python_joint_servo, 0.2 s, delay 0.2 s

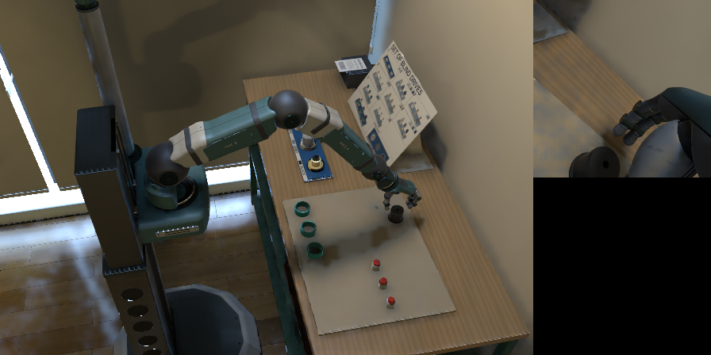R joints 1 61 80 2 0, 742 5 73, 0 0 -100, 100 -1 0, 55, tips 15 11 124, 24 82 125, 6 82 125. Torso joints 677. Base. Camera 120 -1072 1434, 13 68 -72, 98 -20 -1
arm.servo_j([0.015, 1.066, 1.391, 0.035, -0.003])
arm.gripper.move(0.055)
arm.move_thumb(0.015, 0.011, 0.124)
arm.move_index(0.024, 0.082, 0.125)
arm.move_middle(0.006, 0.082, 0.125)
torso.move(0.677)
base.move(0.000, 0.000, 0.000)

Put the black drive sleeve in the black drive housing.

arm.servo_j([0.017, 1.112, 1.372, 0.008, -0.005])
arm.gripper.move(0.040)
arm.move_thumb(0.015, 0.020, 0.125)
arm.move_index(0.024, 0.073, 0.126)
arm.move_middle(0.006, 0.073, 0.125)
